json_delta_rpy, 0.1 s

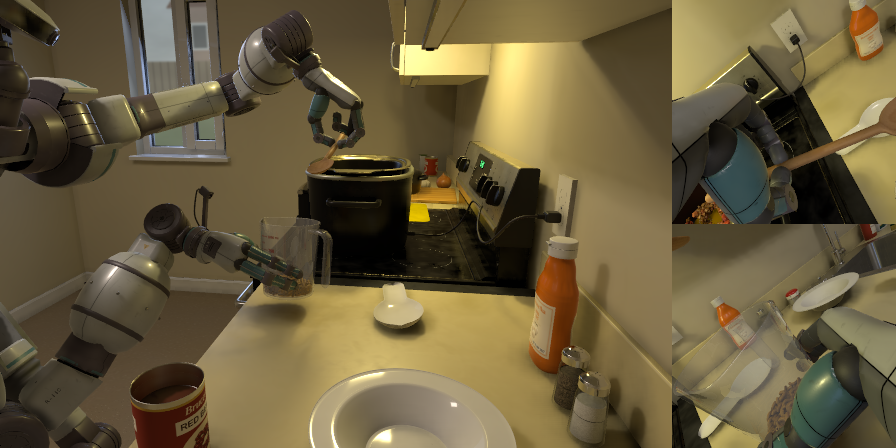R 595 95 79, 81 39 -44, 47 -88 9, 102, tips 20 -1 153, 29 125 155, 5 119 155. L 679 251 304, -5 7 -100, -100 -5 5, 0, tips 24 -45 133, 28 -68 135, 9 -55 79. Camera 820 -718 393, -14 96 -26, 99 15 0

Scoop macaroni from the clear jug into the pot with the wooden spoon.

{"right": {"position": {"x": 3.5, "y": -9.9, "z": 8.3}, "rotation": {"roll": -4.0, "pitch": 0.0, "yaw": 0.0}, "grip": 0.74}}
